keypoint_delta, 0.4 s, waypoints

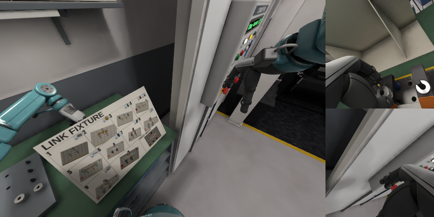R 218 199 265, 0 100 0, 3 0 100, 96, tips 15 -12 123, 21 106 124, 4 106 125. L -410 469 340, 0 100 0, -97 0 24, 19, tips 19 -31 124, 24 -66 125, 5 -64 124. Base. Camera 557, 0 69 72, 100 0 0

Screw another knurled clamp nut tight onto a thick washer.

R500500500 L501500499492500490507500512t500503500i500496500m500496500 B500500500
